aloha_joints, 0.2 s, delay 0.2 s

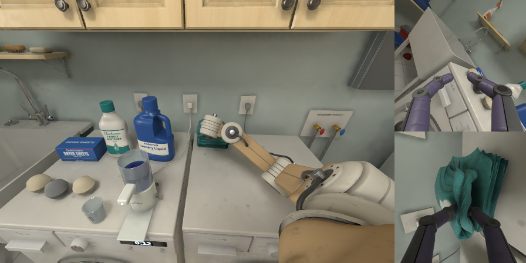R joints 26 43 -4 101 -23 -87 -106, 511 -578 96, 52 -64 -57, -36 44 -82, 2, tips 0 -9 147, 0 9 147. L joints -2 14 -8 115 0 -24 158, 527 254 77, 99 -15 -8, -2 -58 81, 24, tips 0 21 146, 0 -20 146. Torso joints 457. Base. Head -45 31. Camera 88 -64 499, 61 -60 -52, -70 -71 0
[-0.037, 0.237, -0.137, 2.012, -0.006, -0.413, 2.750, 0.19, 0.000, 0.021, 0.146, 0.000, -0.020, 0.146, 0.462, 0.756, -0.077, 1.765, -0.395, -1.514, -1.850, 0.01, 0.000, -0.009, 0.147, 0.000, 0.009, 0.147, 0.457, 0.000, 0.000, 0.000, -0.780, 0.549]

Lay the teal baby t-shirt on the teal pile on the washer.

[-0.037, 0.237, -0.137, 2.013, -0.006, -0.413, 2.750, 0.19, 0.000, 0.021, 0.146, 0.000, -0.020, 0.146, 0.460, 0.777, -0.119, 1.760, -0.378, -1.500, -1.819, 0.00, 0.000, 0.016, 0.134, 0.000, -0.025, 0.127, 0.457, 0.000, 0.000, 0.000, -0.779, 0.549]
